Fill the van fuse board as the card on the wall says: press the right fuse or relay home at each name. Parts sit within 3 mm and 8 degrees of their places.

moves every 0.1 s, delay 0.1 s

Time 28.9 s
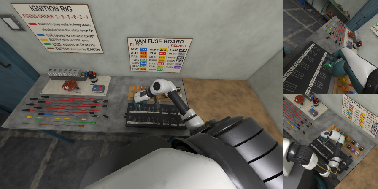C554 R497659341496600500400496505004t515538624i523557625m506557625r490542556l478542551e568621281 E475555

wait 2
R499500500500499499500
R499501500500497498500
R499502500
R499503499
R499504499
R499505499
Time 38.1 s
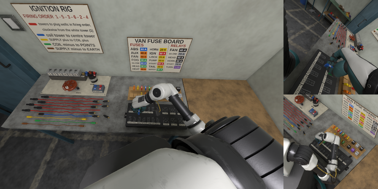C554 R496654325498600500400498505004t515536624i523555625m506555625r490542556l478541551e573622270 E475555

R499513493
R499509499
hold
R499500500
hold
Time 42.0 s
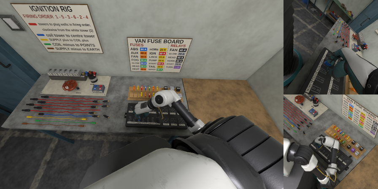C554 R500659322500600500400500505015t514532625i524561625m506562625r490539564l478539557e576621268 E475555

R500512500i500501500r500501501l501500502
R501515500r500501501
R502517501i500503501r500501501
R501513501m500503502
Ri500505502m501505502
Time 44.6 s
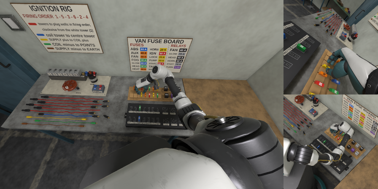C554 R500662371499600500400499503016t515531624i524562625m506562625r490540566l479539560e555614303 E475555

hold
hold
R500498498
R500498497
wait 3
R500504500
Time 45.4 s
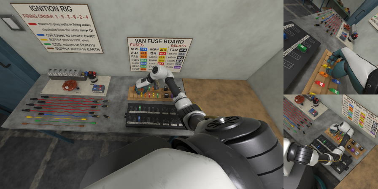C554 R500662371500600500400500503016t515531624i524562625m506562625r490540566l479539560e555615302 E475555

R500509500500501499500
R499510499
R499507499
hold
hold
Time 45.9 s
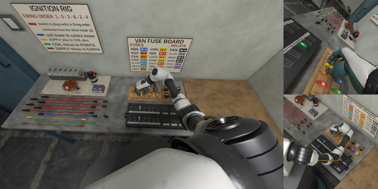C554 R500667371500600500400500504016t515531624i524562625m506562625r490540566l479539560e554615302 E475555

hold
hold
Rt500503501i500495500m500495500
hold
Rt500504500i500494500m500495500
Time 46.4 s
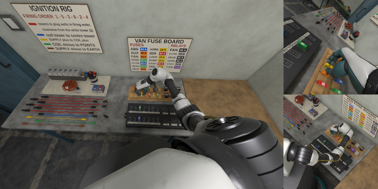C554 R500667371500600500400500504010t515533625i524559626m506558626r490540566l479539560e554615302 E475555

Rt500506500i500494500m500495500
Rt500504500i500494500m500494500
Rt500505498i499497498m500498498
Rt501513495i498495497m499495496r500500498l500500498
Rt502521492i497492496m499493495r500500497l500500497
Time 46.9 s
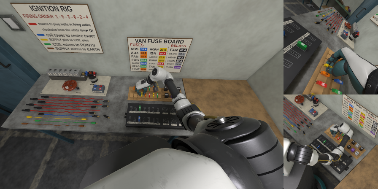C554 R500666371500600500400500504005t515535625i524555625m506555625r490540565l479539559e554615302 E475555

R500498499t502521492i498491496m499491496r500500497
R500492499i498490496r500500497l501501497
R499483498r500500497
R498471496m500490495r500500497l501501498
R495464491r500500497l500500498
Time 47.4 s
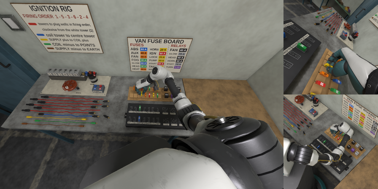C554 R500661370500600500400500504004t515537624i524555625m506555625r490540560l479540555e556615302 E475555

R487471478
R479482465500501501500r500501497l500500498
R474492457
R473496456
R474499458499500501500r499501499l500501499
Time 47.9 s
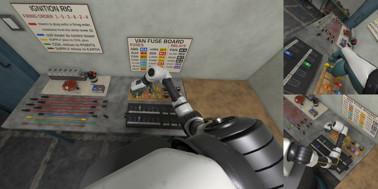C554 R490652354500600501400500505004t515537624i524555625m506555625r490541557l479540552e556620293 E475555

R477501463
R484508473
R490514483r500502499l500501499
R495514492
R497510497500501501500
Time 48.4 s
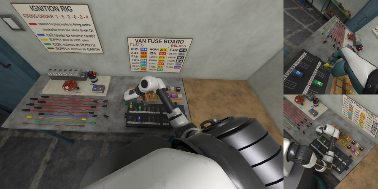C554 R483657342499600500400499505004t515537624i524555625m506555625r490543556l478542551e551625283 E475555

R499505499
hold
hold
R499500500500499498500
R498502500500498496500
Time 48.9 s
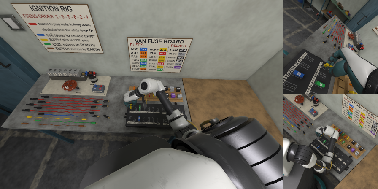C554 R482659342499600500400499505004t515537624i524555625m506555625r490543556l478542551e551626282 E475555

R498503500
R499503499500499498500
R500504500
R499505500
R499505499
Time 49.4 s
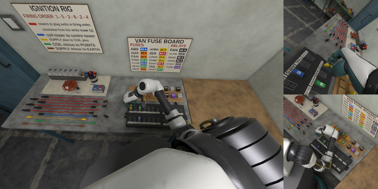C554 R482661342502600500400502503004t515537624i524555625m506555625r490543556l478542551e549626282 E475555

R500506499
hold
hold
hold
R500501499t502514495i498492497m499493497
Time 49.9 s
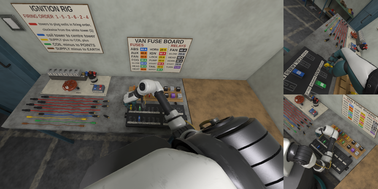C554 R482662342502600500400502503004t515537624i524555625m506555625r490543556l478542551e549626282 E475555

R500499499t501505499i499497499m500497499
Rt500499500i500501500m500501500
Rt500497500i500503500m500503500
R499499499t500496500i500505500m500505500
R499497499
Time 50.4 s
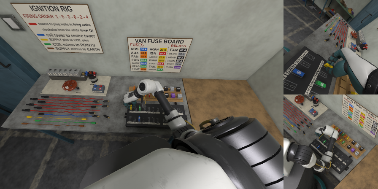C554 R482662342502600500400502503010t515533624i524559625m506559625r490543556l478542551e549626282 E475555

R499490499500500501500t500499500i500503500m500503500r500498502l500499502
R500483500r500499504l500499503
R506484499500501501500r500498507l501498506
R511491498500501501500l501499503
R511499498r500500504
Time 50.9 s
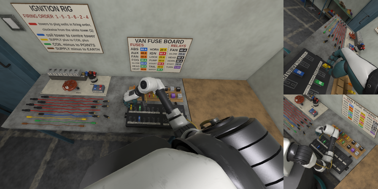C554 R485657342501600500400501504014t515532624i524561625m506561625r490541562l478540556e553625283 E475555

R506503498r500500502l500500502
R501506499r500500502
R499507500
R499508500r500500501l500500501
R500512500i500502501r500499501
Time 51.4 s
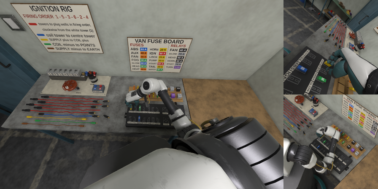C554 R486659342500600500400500504013t515532624i523559624m506560624r490541565l478540558e554625283 E475555

R501515500m500502501l501500501
R502516500500500499500i501505502m500504502
R502516501i501507502
Ri501507502m500505502l500499501
Ri501509503
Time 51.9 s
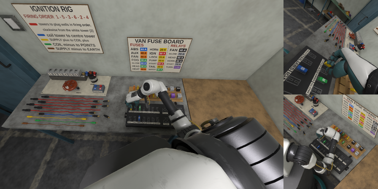C554 R485661342498600500400498504011t515532624i523557623m506559624r490540566l479539559e554625283 E475555

Rm501506503
Ri501510504m501507503
R501504500i502511504
R500491500i502512504m501507504
R505485509i502511503
R515485524i500502500m499500500
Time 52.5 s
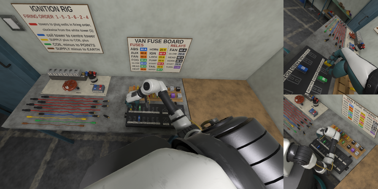C554 R486659342499600500400499504020t515532624i525568627m507566627r490540566l478539560e555624284 E475555

R526492535i499494498m499496498
R531498541500499500500i499493498
R531501541
R529502540
R524504533
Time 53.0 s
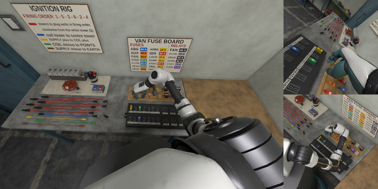C554 R500657361500600499400500503015t515532624i524562626m506563626r490540566l478539560e561616298 E475555

R518507525501499499500
R512510515
R505510506
R501507500
hold
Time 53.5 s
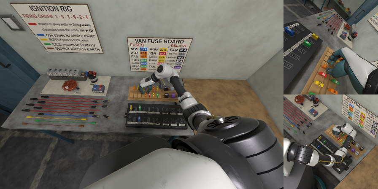C554 R507661370500600500400500502015t515532624i524562626m506562626r490540566l478539560e560614302 E475555

hold
hold
R500504499500501500500
R500509499
R500510499500501500500
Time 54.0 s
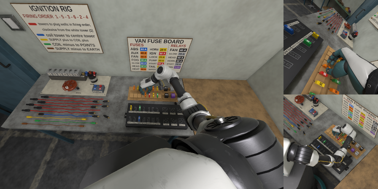C554 R507664370500600500400500503015t515532624i524562626m506562626r490540566l478539560e560614302 E475555

R499507499
R499503499
hold
hold
hold
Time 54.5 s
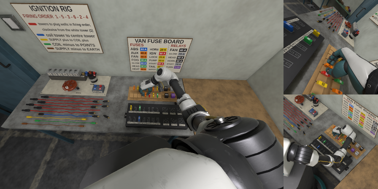C554 R507667370500600500400500504015t515532624i524562626m506562626r490540566l478539560e560614301 E475555

Rt500505500i500494500m500494500
hold
Rt500505500i500494500m500494500
Rt500501500i500493500m500494500
R500499499t500505498i499497498m500497498
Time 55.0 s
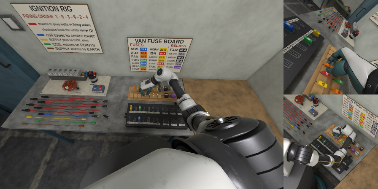C554 R507666370500600500400500504006t515535625i525556627m506556627r490540566l478539560e560614301 E475555

Rt501513495i498494497m500495496r500501498l500501498
Rt502522492i497492496m499493495r500500497l501500497
Rt502521492i498491496m499492496r500500497l501501497
R499493499i498490496m499491496r500500497l501501498
R499485499t502519493r500500497l501500498
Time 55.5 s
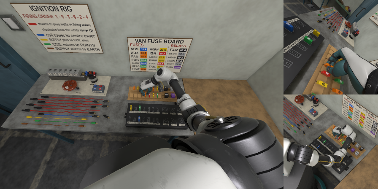C554 R508666370500600500400500504004t515537624i524556626m506556625r490540562l479540556e560614301 E475555

R497474496r500500497l500500498
R495464490r500500497l500500498
R488466477
R480479463r500501497l500501498
R474492452
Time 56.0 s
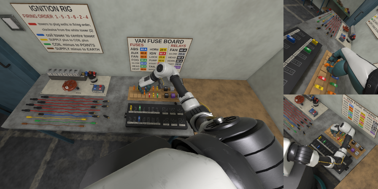C555 R504653364500600500400500504004t515537624i524556626m506556625r490540559l479540554e563614300 E475555

R472497448
R471498448499501501500r500501499l500501498
R471498448
R472499450
R474499453r499501499
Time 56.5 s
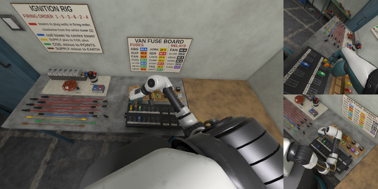C554 R489652336500600500400500505004t515537624i524556626m506556625r490542556l478542551e559624280 E475555

R478503460
R483510470
R490514482
R496513492
R499509499
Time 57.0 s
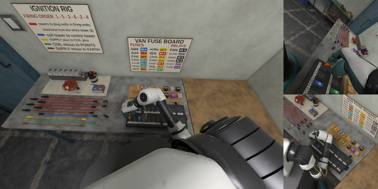C554 R482657323500600500400500505004t515537624i524556626m506556625r490542556l478542550e553629267 E475555

hold
hold
hold
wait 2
R498499500
hold
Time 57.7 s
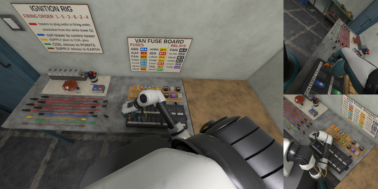C554 R482658323499600499400499505004t515537624i524556626m506556625r490542556l478542550e553629267 E475555

hold
R499499500
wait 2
R499501500500500499500
R500503500
R500503499500500499500
R500503499
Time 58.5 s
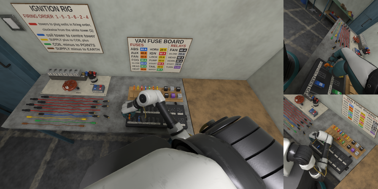C554 R482660323500600499400500505004t515537624i524556626m506556625r490542556l478542550e553629267 E475555

R499505499
R499506500
R499506500
R499506500
hold
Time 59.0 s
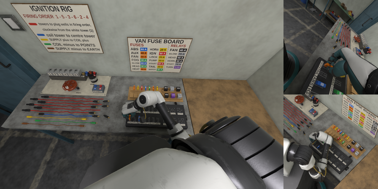C554 R481662323500600500400500505004t515537624i524556625m506556625r490542556l478542550e552629266 E475555

hold
hold
R499501500t501510497i499494498m500495498
R499499500t499500500i500499500m500499500
Rt500498500i500502500m500502500
Rt500496500i500504500m500504500
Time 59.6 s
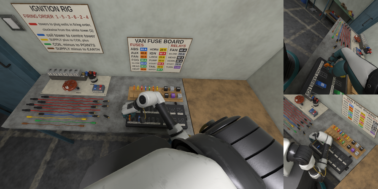C554 R481662323500600499400501505006t514536624i524557626m506557626r490542556l478542550e552629266 E475555

Ri500504500m500504500
R499498499
R499491499i500502500r500498503l500499501
R500484499m500501500r500498506l501498505
R505485500501500501500r500499505l500498504
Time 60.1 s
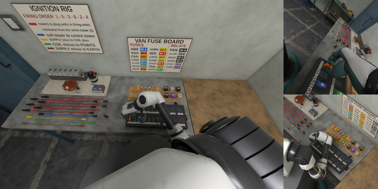C554 R481660323501600499400501505014t514533624i524561626m506561626r490541557l478541551e552629267 E475555

R511491499r500500503l501499505
R510498498r500500502l500499504
R505503499r500500502l501499504
R501506500r500500502l500500502
R500507500r500500502l501500501
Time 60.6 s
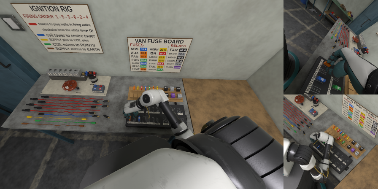C554 R485658323500600500400500505014t515533624i524562626m506562626r490540563l479539559e557628267 E475555

R499509500r500500502
R500512500r500500502
R501514500i500503501
R502516500i500504501m501503501
R501513500i500505501
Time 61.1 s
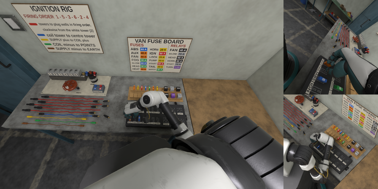C554 R485660323498600501400498505012t515533624i523559624m506560624r490540566l479539559e557628267 E475555

hold
Ri501507503m501504502
Rm501505503
Ri501508503
Ri501509503m500506503
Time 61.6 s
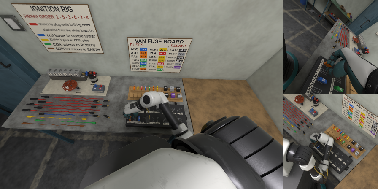C554 R484661324497600501400497504012t515533624i523558624m507560624r490540566l479539559e557628267 E475555

R501505501i501509503
R500492501i501510503m500506503
R503485509i501509503m500505503
R512485524i500501500m500501500
R522492536i500495499m500497499
